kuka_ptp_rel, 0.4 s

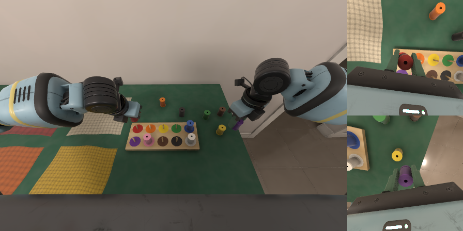R joints 106 53 -76 117 85 -97 39, 455 -243 102, 1 0 -100, 41 -91 0, 30. L joints 110 46 -85 124 60 -83 70, 498 166 97, 42 -6 -91, -15 -99 0, 29. Torso joints 384. Base. Head 0 52. Camera 198 0 479, 62 0 -79, 0 -100 0

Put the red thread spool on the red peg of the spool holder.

R: GRIP(27.6)
L: PTP_REL {A1 -0.26, A2 0.55, A3 0.07, A4 1.66, A5 -0.27, A6 -0.53, A7 0.97}
L: GRIP(26.2)
